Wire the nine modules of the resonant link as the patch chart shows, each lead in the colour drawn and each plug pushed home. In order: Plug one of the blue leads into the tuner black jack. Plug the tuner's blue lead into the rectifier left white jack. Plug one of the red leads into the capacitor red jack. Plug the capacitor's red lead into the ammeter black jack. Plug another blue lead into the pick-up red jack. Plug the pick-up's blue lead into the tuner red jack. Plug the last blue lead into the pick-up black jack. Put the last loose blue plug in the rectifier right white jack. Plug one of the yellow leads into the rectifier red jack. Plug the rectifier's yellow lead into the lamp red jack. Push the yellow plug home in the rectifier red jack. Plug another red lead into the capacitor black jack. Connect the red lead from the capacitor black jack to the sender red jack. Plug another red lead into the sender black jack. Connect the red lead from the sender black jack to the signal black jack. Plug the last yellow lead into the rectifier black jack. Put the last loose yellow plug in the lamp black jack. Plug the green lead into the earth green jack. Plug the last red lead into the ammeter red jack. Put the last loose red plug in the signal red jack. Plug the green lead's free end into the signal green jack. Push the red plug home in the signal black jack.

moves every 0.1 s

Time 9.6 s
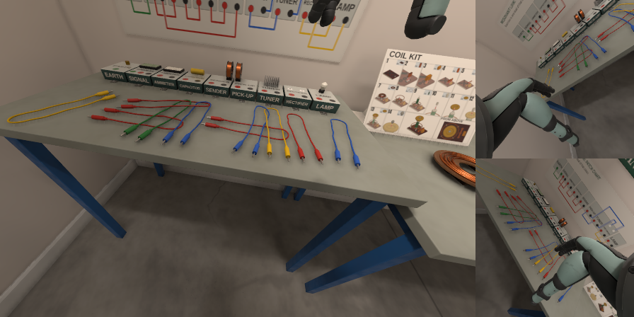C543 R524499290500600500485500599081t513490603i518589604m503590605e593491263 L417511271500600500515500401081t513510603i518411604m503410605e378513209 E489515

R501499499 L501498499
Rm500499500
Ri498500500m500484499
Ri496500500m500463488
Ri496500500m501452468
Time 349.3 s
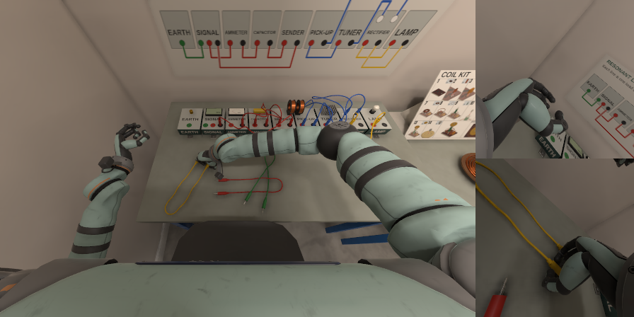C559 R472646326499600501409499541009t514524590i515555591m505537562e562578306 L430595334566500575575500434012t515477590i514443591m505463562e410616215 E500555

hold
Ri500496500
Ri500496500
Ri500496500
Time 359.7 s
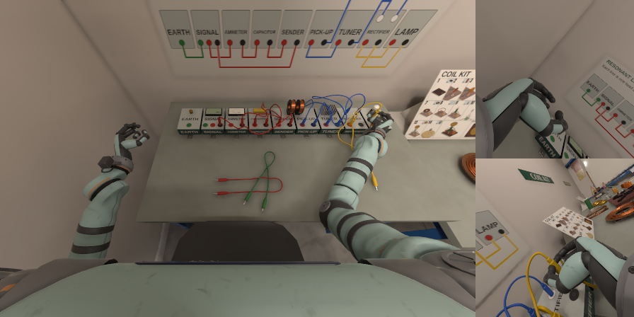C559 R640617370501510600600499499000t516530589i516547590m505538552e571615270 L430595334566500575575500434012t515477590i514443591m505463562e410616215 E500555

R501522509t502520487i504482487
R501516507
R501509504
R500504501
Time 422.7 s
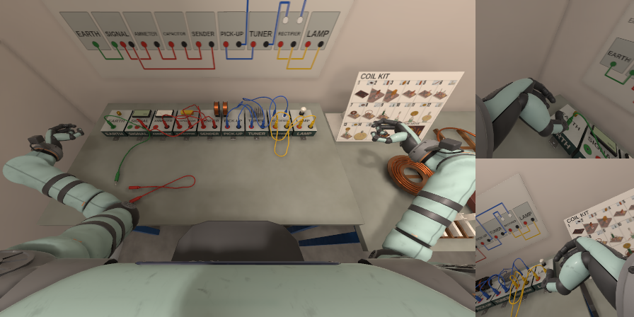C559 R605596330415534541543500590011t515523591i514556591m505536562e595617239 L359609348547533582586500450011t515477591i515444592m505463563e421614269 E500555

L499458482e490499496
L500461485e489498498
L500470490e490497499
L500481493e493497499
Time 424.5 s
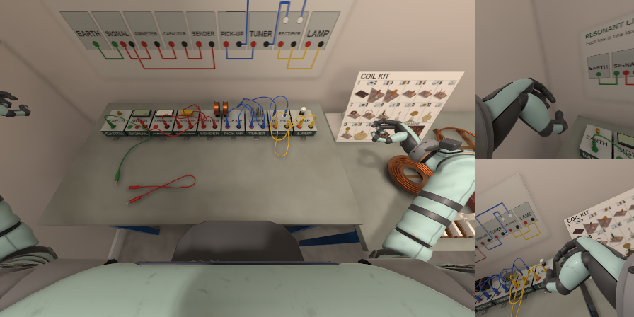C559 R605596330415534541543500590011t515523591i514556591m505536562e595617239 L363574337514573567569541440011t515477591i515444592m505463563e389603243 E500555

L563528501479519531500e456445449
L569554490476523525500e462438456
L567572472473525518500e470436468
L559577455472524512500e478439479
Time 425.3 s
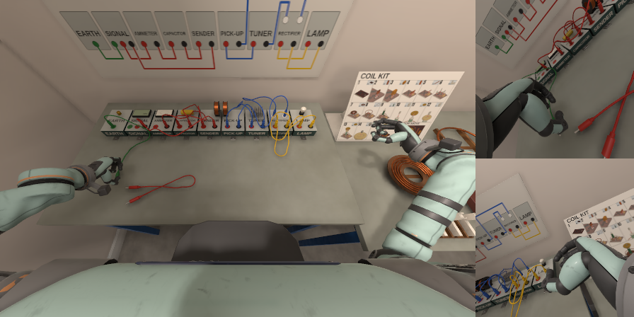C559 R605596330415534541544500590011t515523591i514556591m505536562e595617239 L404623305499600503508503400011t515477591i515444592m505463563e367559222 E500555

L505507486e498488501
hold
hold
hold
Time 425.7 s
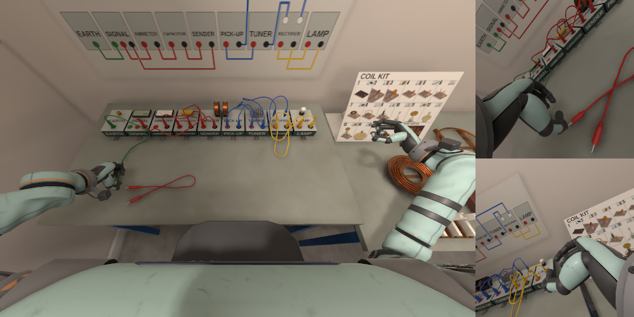C559 R605596330415534541544500590011t515523591i514556591m505536562e595617239 L405625303500600500506500400011t515477591i515444592m505463563e367556222 E500555

hold
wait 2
L500498501
hold
hold
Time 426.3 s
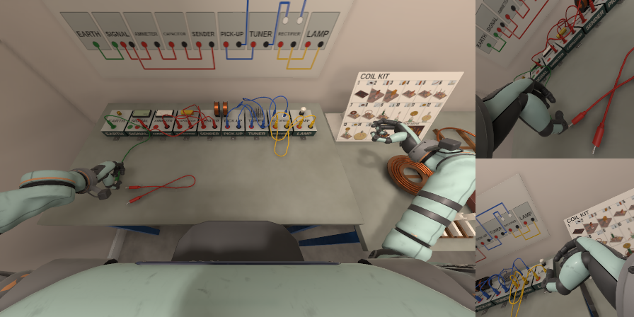C559 R605596331415534541544500590011t515523591i514556591m505536562e595617239 L405624304500600500506500400011t515477591i515444592m505463563e367556222 E500555

hold
L501505499
L501513499500501500500
L501521499
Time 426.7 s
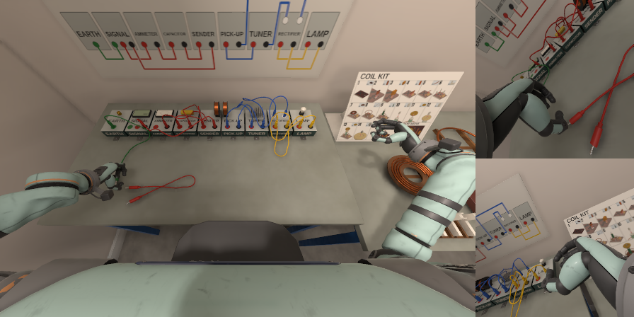C559 R605596331415534541544500590011t515523591i514556591m505536562e595617239 L405628304500600500506500400011t515477591i515444592m505463563e367559222 E500555

L502526498500501500500
L502527499
L501526499500501500500
L501521499
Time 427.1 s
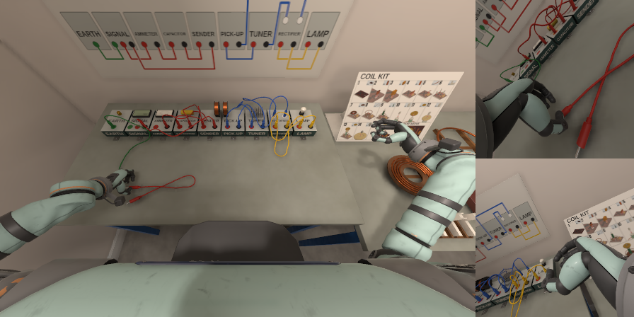C559 R605596331415534541544500590011t515523591i514556591m505536562e595617239 L406640304500600500504500400011t515477591i515444592m505463563e370570221 E500555

L501516499
L501510499
L500506499
L500502499
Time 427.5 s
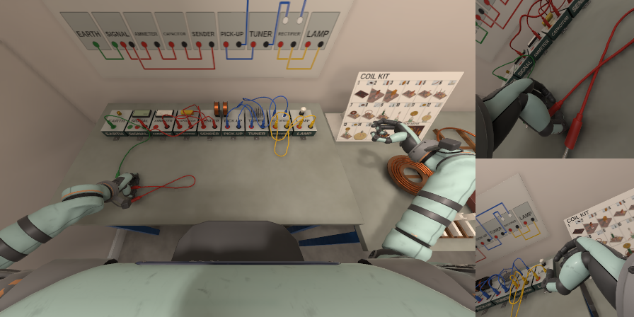C559 R605596331415534541544500590011t515523591i514556591m505536562e595617239 L406646304500600500504500400011t515477591i515444591m505463563e371575221 E500555

hold
Lt500497500i500502500
Lt500495500i500505500
hold
Li500504501
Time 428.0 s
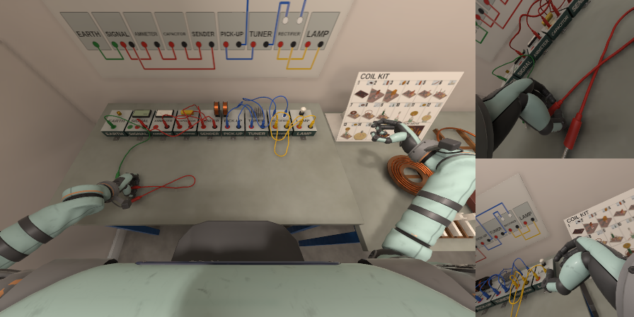C559 R605596331415534541544500590011t515523591i514556591m505536562e595617239 L406646303500600500504500400006t515474591i515448591m505463563e371575221 E500555

Li500504501
Lt500499500i500504501
Lt500503500i500501500
Lt501494496i502507496m500500498
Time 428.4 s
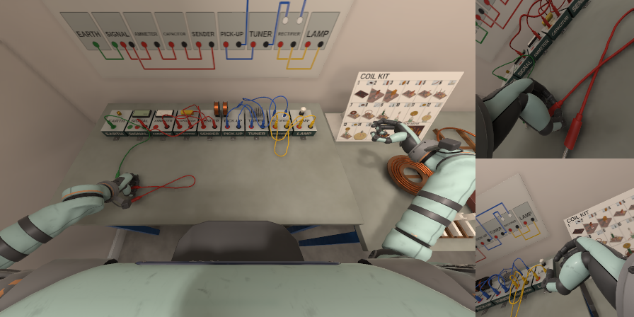C559 R605596331415534541544500590011t515523591i514556591m505536562e595617239 L406646304500600500504500400004t514473591i515451592m505463563e371575221 E500555

Lt502485491i503513491m500500497
Lt503479487i504517487
Li503516489m500500497
Lt503481489i504517489m500500497
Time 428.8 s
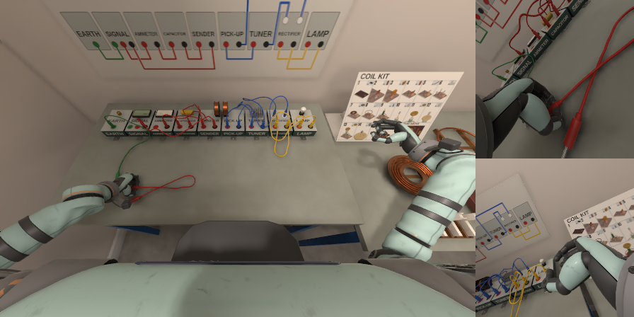C559 R605596331415534541544500590011t515523591i514556591m505536562e595617239 L406646303500600500504500400000t515470588i516453589m505463559e371575221 E500555

hold
Lm500500497
hold
hold
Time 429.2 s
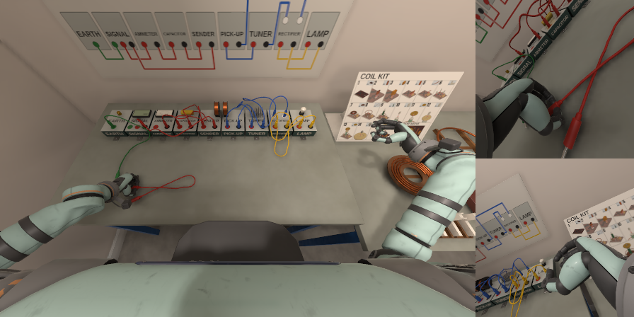C559 R605596331415534541544500590011t515523591i514556591m505536562e595617239 L406646303500600500504500400000t515470589i516453590m505463556e371575221 E500555

L500494499t503481488m500500498
L500487500
L500477501500501500500
L500469502501502500500m500499498
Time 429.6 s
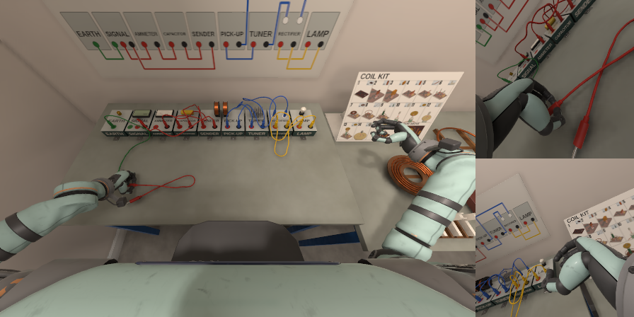C559 R605596331415534541544500590011t515523591i514556591m505536562e595617239 L406639304500600500503500400000t515470589i516453590m506463554e370571221 E500555

L501463508502505499500
L501460515502509499500
L501458522503512498500
L501457527503514498500
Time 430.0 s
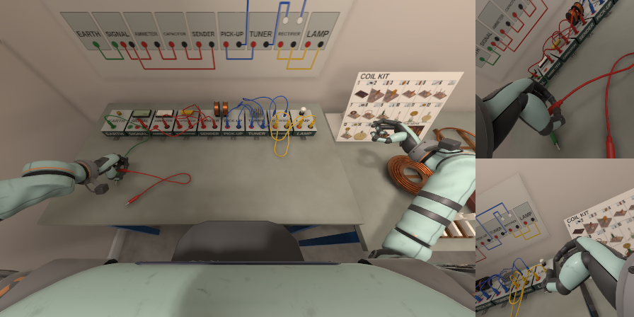C559 R605596331415534541544500590011t515523591i514556591m505536562e595617239 L406622312502600503488504401000t515470589i516453590m506462553e366553228 E500555

L501458528504515498500
L501460527505514496500
L502467522506509493500
L502475516507503490500
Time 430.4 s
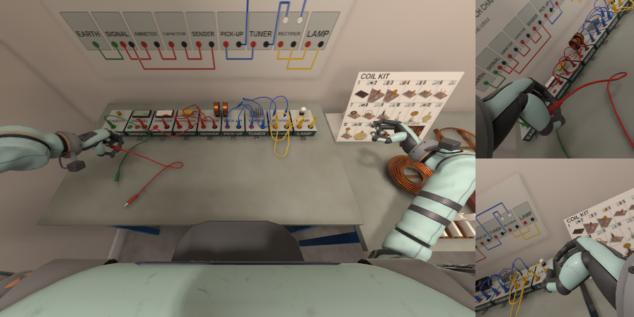C559 R605596330415534541544500590011t515523591i514556591m505536562e595617239 L407606323511599510473513405000t515470589i516453590m506462552e368532238 E500555

L500483509508498487500
L499489505508494485500
L499491504508493484500
L500492505507493484500e497517488
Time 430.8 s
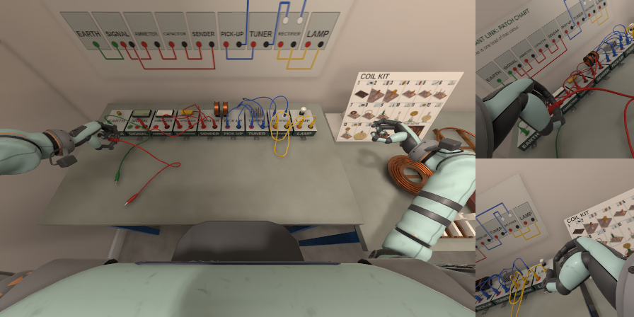C559 R605596330415534541544500590011t515523591i514556591m505536562e595617239 L408601327532592523485528405000t515470589i516453590m506462552e367537234 E500555

L501492505507493484500e497529486
L501491504508493484500e498543481
L501492504508493484500e501549478
L501492504508493484500e505548484
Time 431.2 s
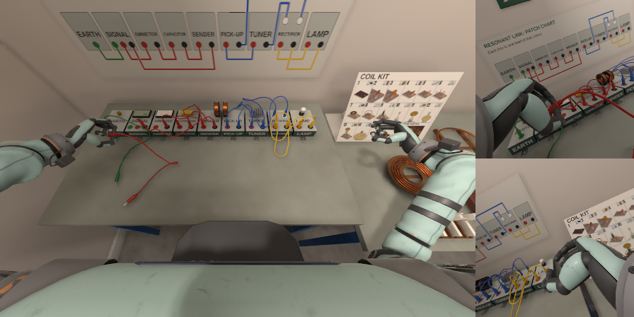C559 R605596331415534541543500590011t515523591i514556591m505536562e595617239 L409598330550579536504540408000t515470589i516453590m506462552e366554226 E500555

L501492504508493484500e508546486
L502492505508493484500e511546488
L502494506507493485500e514545492
L502496508507492485500e517545495
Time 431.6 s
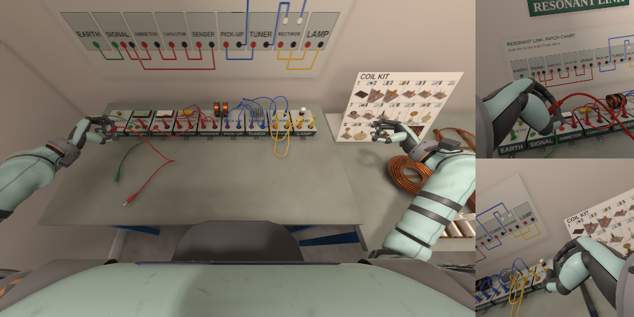C559 R605596331415534541544500590011t515523591i514556591m505536562e595617239 L410595333562561550524546415000t515470589i516453590m506462552e371573221 E500555

L502499510506490485500e525554498
L501501512506489486500e535562501
L501502513505488487500e543562506
L502503514505488487500e548556510
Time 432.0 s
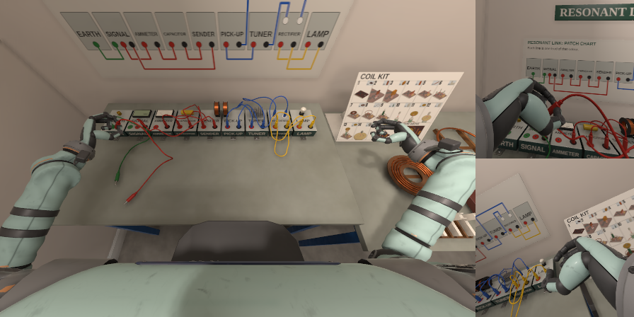C559 R605596331415534541544500590011t515523591i514556591m505536562e595617239 L411596340563543565548545424000t515470589i516453590m506462552e385598222 E500555

L501503514505488486500
L501503513504489487500
L501502507503493492500
L501500501501497498500
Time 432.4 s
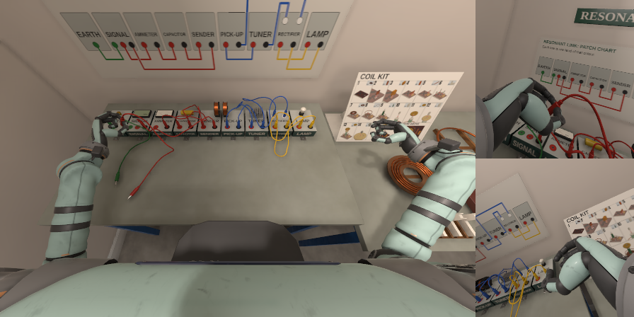C559 R605596331415534541544500590011t515523591i514556591m505536562e594617239 L411597345560530575563540434000t515470589i516453590m506462552e402614226 E500555

L500498499
hold
hold
hold
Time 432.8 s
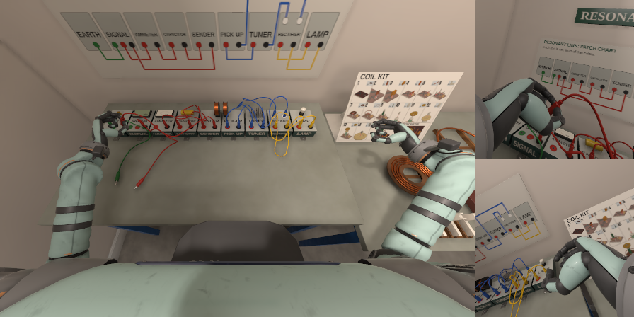C559 R605596331415534541544500590011t515523591i514556591m505536562e595617239 L411597345559530575563540434000t515470589i516453590m506462552e404615227 E500555

L500499499
hold
L499498499e484491497
Le472482495
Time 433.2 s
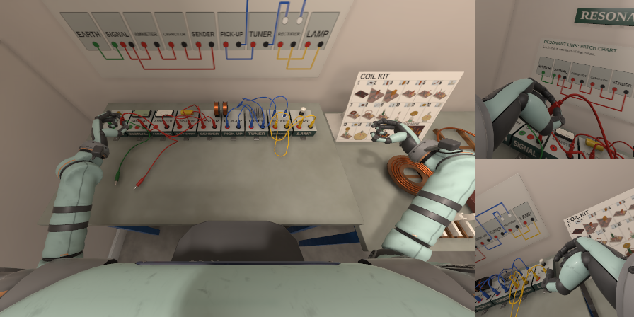C559 R605596330415534541544500590011t515523591i514556591m505536562e594617239 L411597345559530575563540434000t515470589i516453590m506462552e401613226 E500555

Le473480496
Le478482497
Le481484498
Le484485499
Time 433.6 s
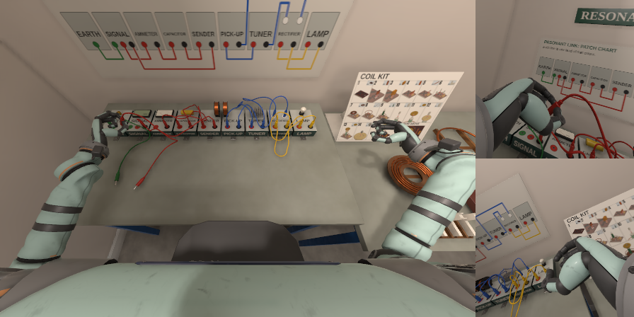C559 R605596331415534541544500590011t515523591i514556591m505536562e595617239 L411597345559530575563540434000t515470589i516453590m506462552e391605225 E500555

Le486486500
Le486486501
Le486486501
Le486485502
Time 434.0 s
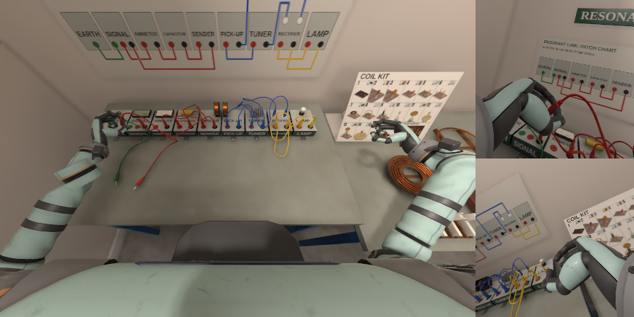C559 R605596331415534541544500590011t515523591i514556591m505536562e595617239 L411597345559530575563540434000t515470589i516453590m506462552e385599225 E500555

L501499502501498497500e495495504
L501501508503493491500
L501503513505489488500e530533510
L502503514505488487500e538535513
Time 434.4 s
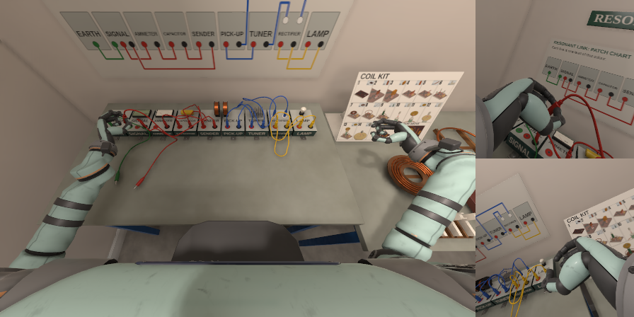C559 R605596330415534541544500590011t515523591i514556591m505536562e595617239 L411598349554519582575534443000t515470589i516453590m506462552e390604228 E500555

L503503514505488486500e543534514
L503503514504488486500
L503505510503487487500
L502508502502486489500
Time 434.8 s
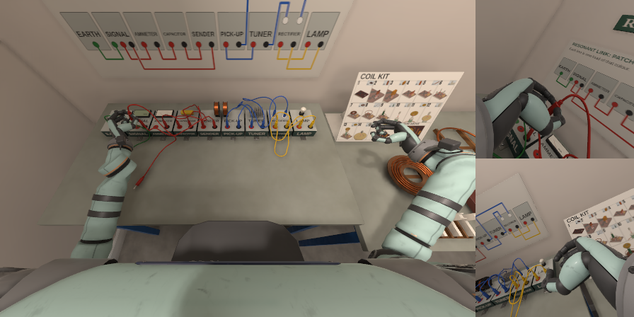C559 R605596330415534541544500590011t515523591i514556591m505536562e595617239 L412600355539504592590519461000t515470589i516453590m506462552e409618234 E500555

L502511493500485491500
L502514485497484492500e546513494
L502517481495483493500e544509491
L502518480495483493500e546506491
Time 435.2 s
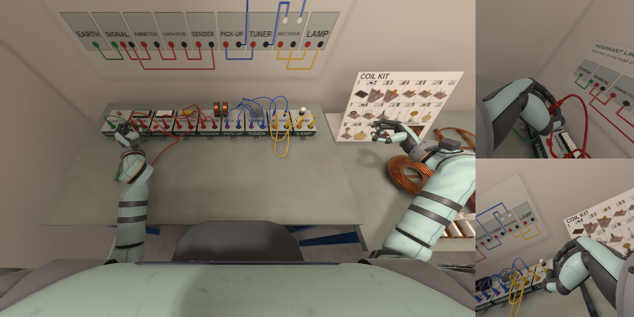C559 R605596330415534541544500590011t515523591i514556591m505536562e595617239 L412607349516506598598507483000t515470589i516453590m506462552e429624232 E500555

L501520483495485494500e541503494
L501522490496488495500e526501498
L501524499498492497500e513501502
L500526507e502501507
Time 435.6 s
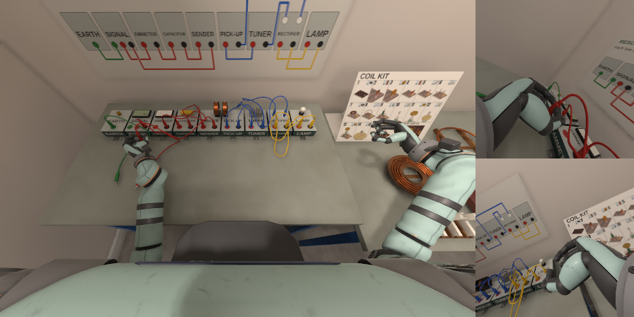C559 R605596331415534541544500590011t515523591i514556591m505536562e594617239 L412618346501510599600501498000t515470589i516453590m506462552e441625230 E500555

L499523512500499499500e497500511
L498516516
L499508519
L500502520
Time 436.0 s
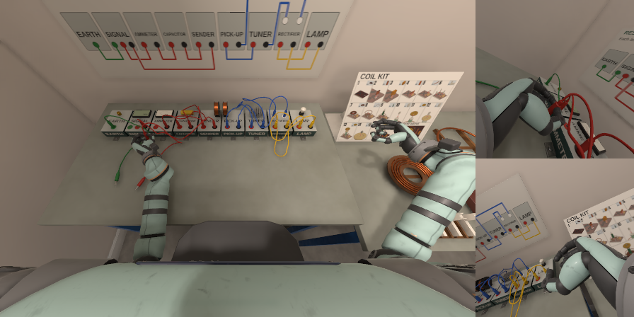C559 R605596331415534541544500590011t515523591i514556591m505536562e594617239 L412625354501510600600500499000t515470589i516453590m506462552e441625237 E500555

L500499520
L499498520
L499498521t503480487i504519487
L499499521
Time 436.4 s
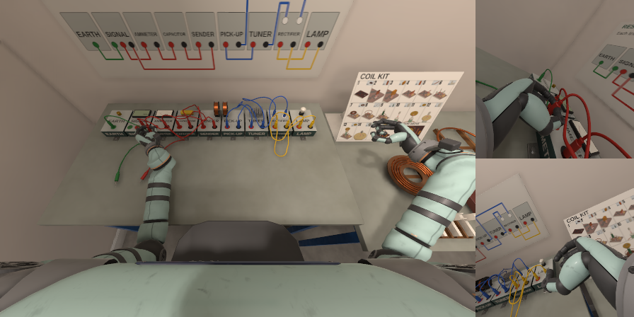C559 R605596330415534541544500590011t515523591i514556591m505536562e594617239 L412624364501510600600500499000t515470590i516453590m506462552e441624247 E500555

L499499520e495496521
L499499519
L499499516
L499498511
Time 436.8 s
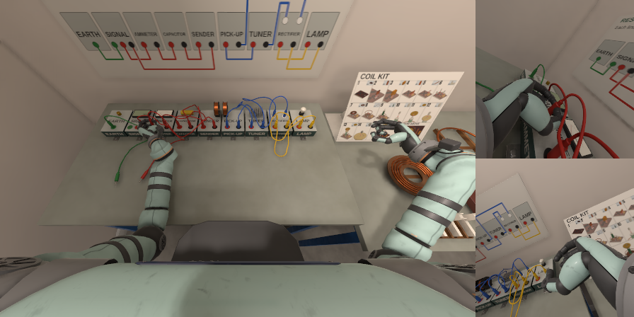C559 R605596330415534541544500590011t515523591i514556591m505536562e594617239 L412625372501510599600500499000t515470590i516453590m506462552e440622255 E500555

L500498506
hold
hold
L499499499
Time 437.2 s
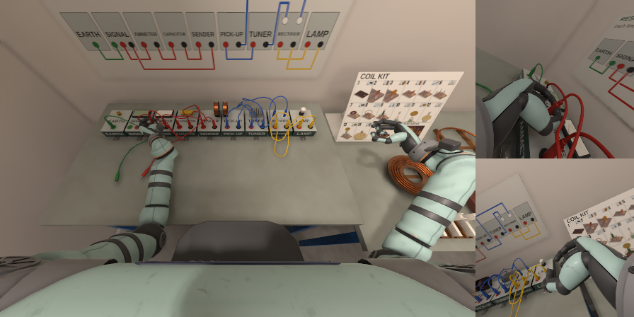C559 R605596330415534541544500590011t515523591i514556591m505536562e594617239 L412624373501510599600500499000t515470590i516453590m506462552e440622257 E500555

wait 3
L499499499
hold
hold
L499499500498500500500
L499499500496500500500
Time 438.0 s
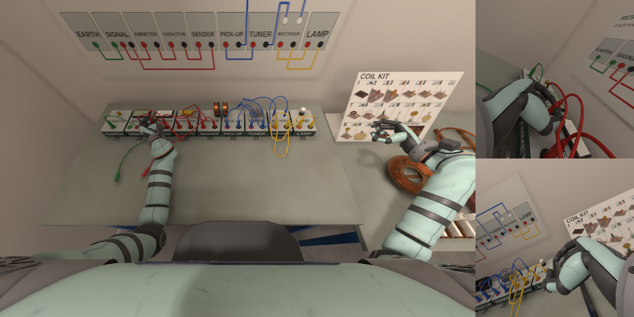C559 R605596330415534541544500590011t515523591i514556591m505536562e594617239 L412625373501511599600500499000t515470590i516453590m506462552e440622257 E500555

L500500500496500500500
L500500501496500500500
hold
hold
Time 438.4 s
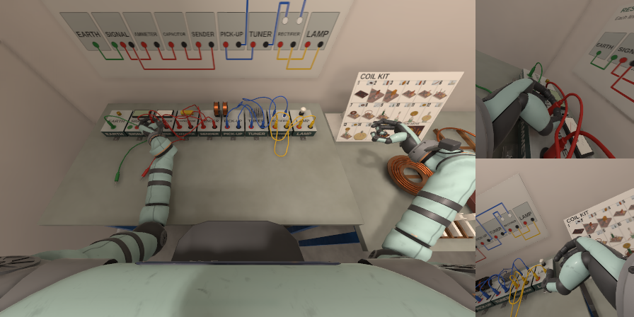C559 R605596330415534541544500590011t515523591i514556591m505536562e594617239 L412625374501517599600500499000t515470590i516453590m506462552e440621258 E500555

hold
L499500499
L500503499
L500504499
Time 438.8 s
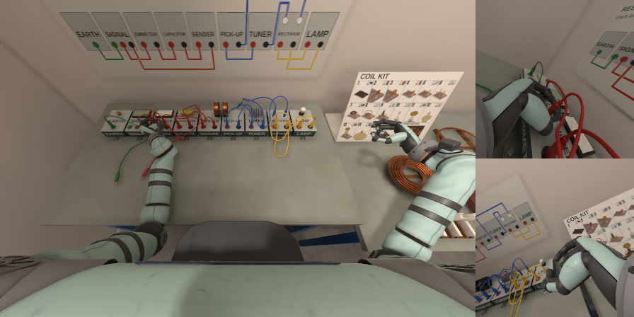C559 R605596330415534541544500590011t515523591i514556591m505536562e594617239 L412626374501517599600500499000t515470590i516453590m506462552e440621258 E500555

L500504499
hold
hold
hold
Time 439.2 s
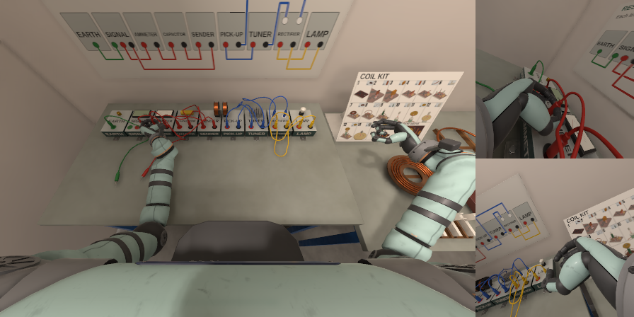C559 R605596330415534541544500590011t515523591i514556591m505536562e594617239 L412627374501517599600500499000t515470590i516453590m506462552e440621258 E500555

L498501498498500500500
L498503497495500500500
L497504497493500499500
L497506496492500499500
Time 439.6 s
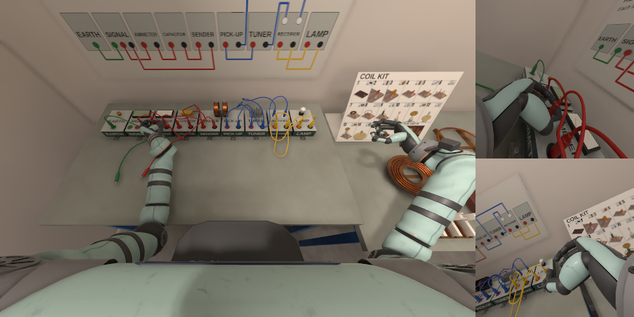C559 R605596331415534541544500590011t515523591i514556591m505536562e594617239 L412628373502524597600500499000t516470590i516453591m506462552e440622258 E500555

L498508497494500500500
L498508498
L498511498
L499512499
